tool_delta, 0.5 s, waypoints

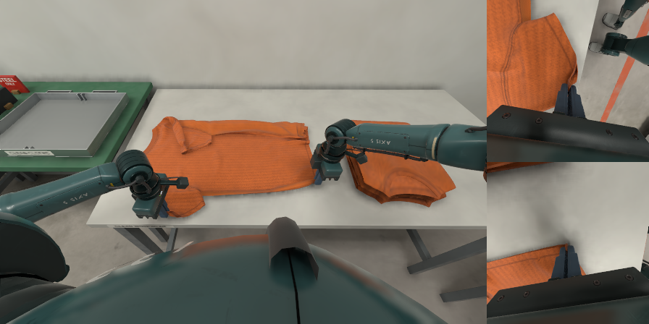R 252 560 390, -1 100 -2, 0 -2 -100, 3. L -233 548 266, 1 100 -1, -8 -1 -100, 4. Base. Head 10 50. Camera 1379, 0 77 64, 100 0 0

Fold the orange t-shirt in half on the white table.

R499479474493500500501 L499468430500500500499
